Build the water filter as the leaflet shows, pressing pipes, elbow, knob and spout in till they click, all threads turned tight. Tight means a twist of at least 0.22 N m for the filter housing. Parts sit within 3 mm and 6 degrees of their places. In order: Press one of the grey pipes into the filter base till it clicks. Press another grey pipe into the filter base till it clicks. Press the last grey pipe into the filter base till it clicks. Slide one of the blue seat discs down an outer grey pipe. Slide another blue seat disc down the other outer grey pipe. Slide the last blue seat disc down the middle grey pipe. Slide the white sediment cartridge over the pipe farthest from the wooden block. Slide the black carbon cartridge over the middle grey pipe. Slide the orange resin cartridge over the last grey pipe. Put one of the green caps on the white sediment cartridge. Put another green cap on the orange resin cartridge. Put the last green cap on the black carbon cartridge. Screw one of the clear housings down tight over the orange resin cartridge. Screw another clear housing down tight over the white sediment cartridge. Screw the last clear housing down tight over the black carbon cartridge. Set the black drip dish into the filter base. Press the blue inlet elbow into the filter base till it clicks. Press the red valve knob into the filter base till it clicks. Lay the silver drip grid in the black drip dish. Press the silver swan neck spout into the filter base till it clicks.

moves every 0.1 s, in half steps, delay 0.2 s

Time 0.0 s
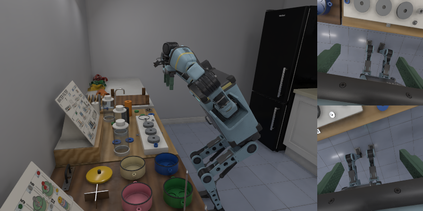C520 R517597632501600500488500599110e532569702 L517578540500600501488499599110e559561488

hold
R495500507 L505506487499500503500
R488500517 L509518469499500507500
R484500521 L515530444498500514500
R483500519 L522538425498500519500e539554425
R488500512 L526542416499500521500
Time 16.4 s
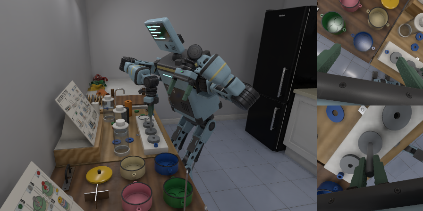C520 R490628549500600501540499592014e445557610 L522575479463590477446500584110e600573475

R500514500
R500520500
R500524500
R498528501
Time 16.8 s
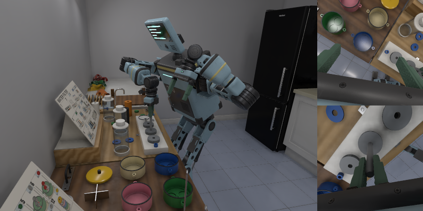C520 R490629549500600501540499592014e446557609 L522575479463590477446500584110e600573475

R498534501
R500536500
R499502498 L498502496
hold
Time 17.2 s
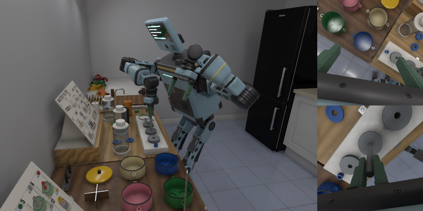C520 R490629549500600501540499592014e446558609 L522575479463590477446500584110e600573475

hold
hold
hold
hold
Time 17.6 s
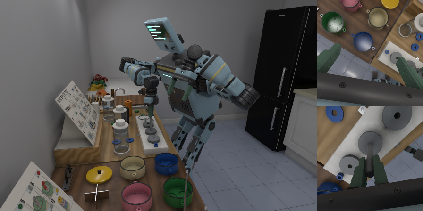C520 R490629549501600501540499592014e445558610 L522575479463590477446500584110e600573475

R499500498
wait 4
R500500500
hold
hold
hold
R500500500500500500522
hold
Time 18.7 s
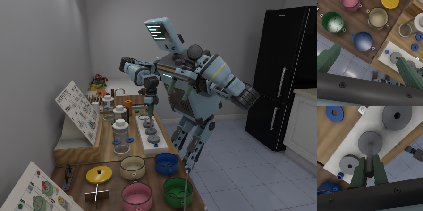C520 R490629549501600501540499592014e445558610 L522575479463590477446500584110e600573475

hold
hold
R500492500
R500468500
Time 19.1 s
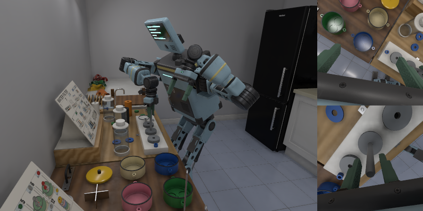C520 R490629549501600501540499592036e445558610 L522575479463590477446500584110e600573475

R500442500
R497416504
R484412517
R457434539
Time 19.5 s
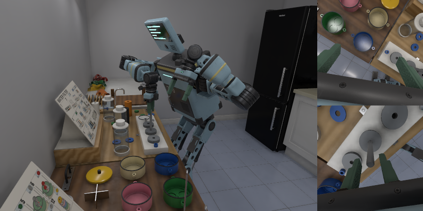C520 R489617550501600501540499592036e445552612 L522575479463590477446500584110e600573475

R432466557
R419488568e456490583
R420500570e458500587
R419504570501500502500e460512588
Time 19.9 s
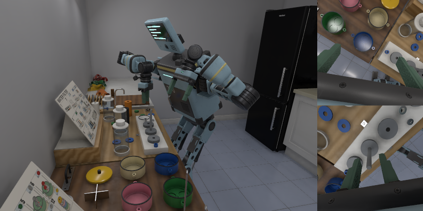C520 R476608560501600500540499592036e438547626 L522575479463590477447500584110e600573475

R419506570e465514593
R419508570e473514591
R419506570e480510592
R419506570
